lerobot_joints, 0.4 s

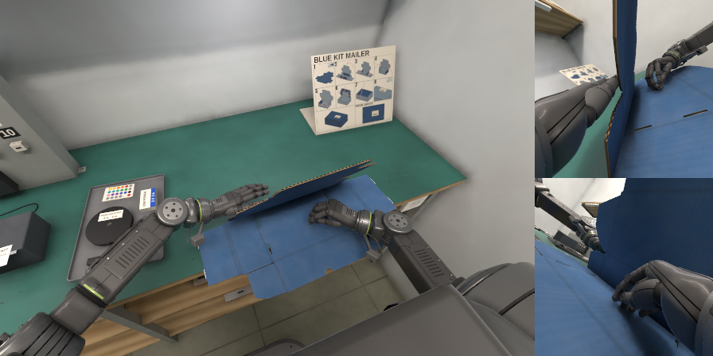R joints -20 29 11 96 121 -56 -88, 397 -258 813, 40 62 -68, 55 44 72, 0, tips 13 47 102, 21 40 103, 3 40 103, -11 42 102, -23 39 92. L joints 37 19 -60 80 102 -41 -50, 459 -98 833, -16 -56 -82, -32 81 -49, 25, tips 45 -87 63, 22 -120 82, 3 -128 86, -15 -122 82, -33 -104 71. Torso joints 733. Base. Head -20 50. Camera 123 -27 1399, 60 -22 -77, -34 -94 0
{"right_j1.pos": -20.4, "right_j2.pos": 29.4, "right_j3.pos": 11.5, "right_j4.pos": 95.7, "right_j5.pos": 120.5, "right_j6.pos": -56.1, "right_j7.pos": -87.9, "right_grip.pos": 0, "right_thumb_x.pos": 12.7, "right_thumb_y.pos": 47.3, "right_thumb_z.pos": 101.7, "right_index_x.pos": 21.2, "right_index_y.pos": 40.4, "right_index_z.pos": 102.7, "right_middle_x.pos": 3.4, "right_middle_y.pos": 39.5, "right_middle_z.pos": 103.0, "right_ring_x.pos": -10.6, "right_ring_y.pos": 41.8, "right_ring_z.pos": 101.9, "right_little_x.pos": -23.4, "right_little_y.pos": 39.5, "right_little_z.pos": 91.7, "left_j1.pos": 36.8, "left_j2.pos": 18.8, "left_j3.pos": -59.5, "left_j4.pos": 79.8, "left_j5.pos": 101.6, "left_j6.pos": -40.7, "left_j7.pos": -50.3, "left_grip.pos": 31, "left_thumb_x.pos": 45.1, "left_thumb_y.pos": -86.9, "left_thumb_z.pos": 63.3, "left_index_x.pos": 22.4, "left_index_y.pos": -120.3, "left_index_z.pos": 81.6, "left_middle_x.pos": 3.3, "left_middle_y.pos": -128.4, "left_middle_z.pos": 85.9, "left_ring_x.pos": -14.8, "left_ring_y.pos": -121.6, "left_ring_z.pos": 81.8, "left_little_x.pos": -33.1, "left_little_y.pos": -103.6, "left_little_z.pos": 71.4, "t1.pos": 733.4, "forward.pos": 0.0, "left.pos": 0.0, "turn_left.pos": 0.0, "pan.pos": -19.9, "tilt.pos": 50.0}

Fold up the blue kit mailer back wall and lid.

{"right_j1.pos": -20.1, "right_j2.pos": 29.3, "right_j3.pos": 11.1, "right_j4.pos": 95.1, "right_j5.pos": 120.2, "right_j6.pos": -55.9, "right_j7.pos": -87.9, "right_grip.pos": 0, "right_thumb_x.pos": 7.7, "right_thumb_y.pos": 40.5, "right_thumb_z.pos": 103.4, "right_index_x.pos": 21.8, "right_index_y.pos": 40.7, "right_index_z.pos": 102.8, "right_middle_x.pos": 3.5, "right_middle_y.pos": 40.5, "right_middle_z.pos": 103.9, "right_ring_x.pos": -10.2, "right_ring_y.pos": 41.7, "right_ring_z.pos": 102.3, "right_little_x.pos": -23.3, "right_little_y.pos": 39.4, "right_little_z.pos": 91.7, "left_j1.pos": 41.7, "left_j2.pos": 17.0, "left_j3.pos": -60.4, "left_j4.pos": 73.1, "left_j5.pos": 94.2, "left_j6.pos": -33.2, "left_j7.pos": -48.6, "left_grip.pos": 30, "left_thumb_x.pos": 46.9, "left_thumb_y.pos": -87.3, "left_thumb_z.pos": 62.1, "left_index_x.pos": 22.3, "left_index_y.pos": -120.5, "left_index_z.pos": 80.8, "left_middle_x.pos": 3.3, "left_middle_y.pos": -128.5, "left_middle_z.pos": 85.8, "left_ring_x.pos": -15.2, "left_ring_y.pos": -121.3, "left_ring_z.pos": 82.0, "left_little_x.pos": -34.0, "left_little_y.pos": -103.4, "left_little_z.pos": 72.1, "t1.pos": 734.0, "forward.pos": 0.1, "left.pos": 0.2, "turn_left.pos": 0.0, "pan.pos": -19.9, "tilt.pos": 50.0}
